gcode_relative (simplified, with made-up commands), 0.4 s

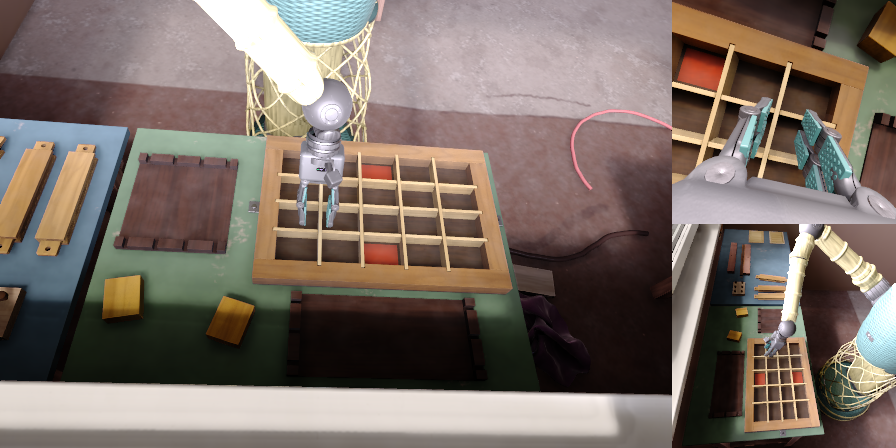R 729 -132 75, 36 -8 -93, -23 -97 0, 42. Camera 1185 -270 836, -48 19 -86, 21 97 10

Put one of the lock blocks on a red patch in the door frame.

G91 G1 X46.3 Y-48.7 Z3.1 A0.1 B0.7 C-4.0 S59.5
